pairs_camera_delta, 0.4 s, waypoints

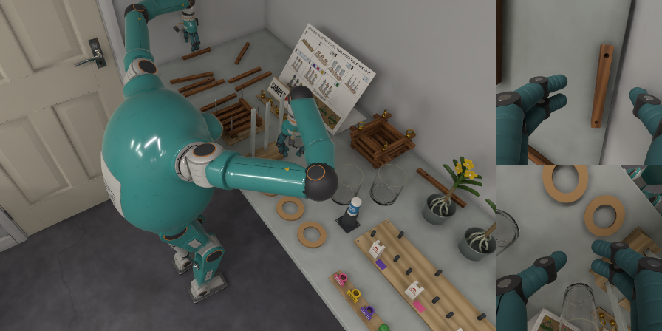R 150 -48 1293, -1 64 77, -97 -18 14, 25, tips 0 -22 146, 12 21 147, -12 20 146. L -275 -587 1873, -2 63 78, -54 -66 52, 67, tips 0 63 146, 12 -21 146, -12 -21 147. Base. Camera 1178, 1 -63 -78

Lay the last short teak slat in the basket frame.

R: position x=+0 y=+0 z=+0 grip=-1 thumb thumb_x=+0 thumb_y=+1 thumb_z=+0 index index_x=+0 index_y=+0 index_z=+0 middle middle_x=+0 middle_y=+0 middle_z=+0 | L: position x=+11 y=+7 z=+19 grip=+1 thumb thumb_x=+0 thumb_y=+0 thumb_z=+0 index index_x=+0 index_y=+0 index_z=+0 middle middle_x=+0 middle_y=+0 middle_z=+0
